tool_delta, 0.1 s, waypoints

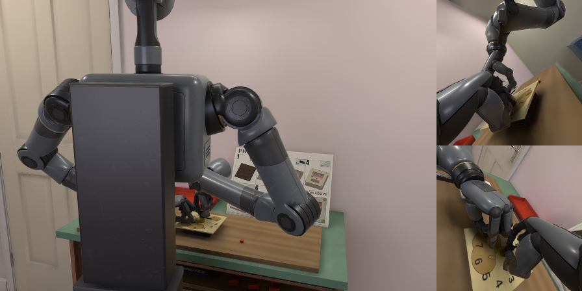R -52 514 1202, 0 100 0, -36 0 93, 2, tips 16 32 108, 25 57 109, 6 44 65, -13 41 57. L -89 528 1192, 69 72 5, -72 69 -5, 0, tips 23 -44 81, 23 -47 124, 6 -44 75, -13 -40 67. Base. Camera 1406, 0 21 98, 100 -1 0

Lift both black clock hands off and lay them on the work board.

R499502498500500501498t503511494i499489492m500501499r500500500 L499518508496500500500t500500500i498527483m500500500r500500500 B500500500
